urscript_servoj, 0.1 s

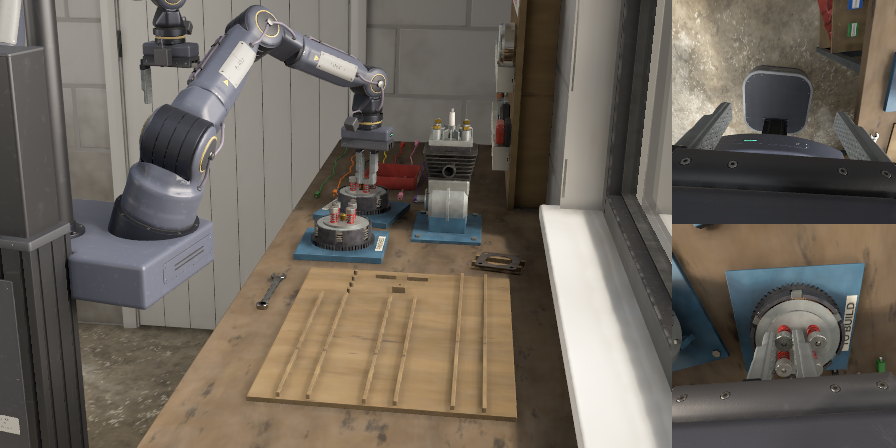R joints -7 63 -58 60 34 67 145, 594 -388 95, 0 0 -100, 2 100 0, 18. L joints -46 28 -6 93 -13 74 46, 377 -20 291, 0 0 -100, 0 -100 0, 110. Torso joints 532. Base. Camera -1390 -1011 668, 90 31 -31, 33 -94 0
servoj([-0.1276, 1.0973, -1.0090, 1.0417, 0.5871, 1.1669, 2.5371]) # right
rq_move(214) # right
servoj([-0.8114, 0.4825, -0.0989, 1.6184, -0.2253, 1.2844, 0.8084]) # left
rq_move(0) # left
set_torso([0.532])
set_base([0.000, 0.000, 0.0000])

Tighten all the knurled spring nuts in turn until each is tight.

servoj([-0.1274, 1.0977, -1.0097, 1.0413, 0.5877, 1.1682, 2.5403]) # right
rq_move(179) # right
set_base([0.000, 0.000, 0.0004])
